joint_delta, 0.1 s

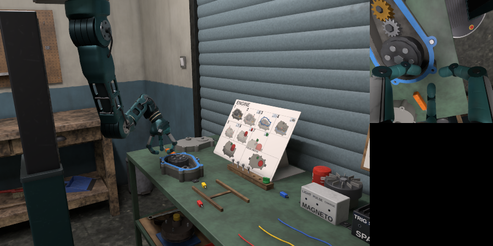R joints -47 9 97 -44 -107 -96, 371 193 75, 2 -3 -100, -63 77 -3, 38, tips 0 -32 138, 22 13 137, -22 13 136. Torso joints 810. Base. Camera -109 -996 520, 44 87 -24, 89 -46 -5

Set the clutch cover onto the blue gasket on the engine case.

R501506521495480480496t500505498i500500500m500500500 B500500500
